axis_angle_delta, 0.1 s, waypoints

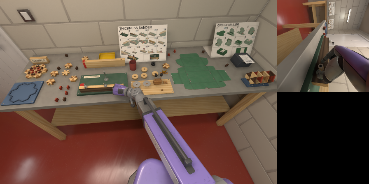R 521 533 44, 64 43 -64, -41 89 19, 11, tips 16 26 122, 15 69 123, 6 35 81, -8 30 76, -18 32 67. Base. Camera 26 197 780, 57 20 -80, 33 -94 0

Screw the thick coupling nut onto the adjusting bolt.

position: 0.3 -0.1 0.0; rotation: 0.92 0.40 -0.01 31.0; thumb: 0.0 0.0 0.0; index: 0.0 0.0 0.0; middle: 0.0 0.1 0.4; ring: 0.0 0.0 0.0; little: 0.0 0.0 0.3
base: 0.0 -0.1 0.0
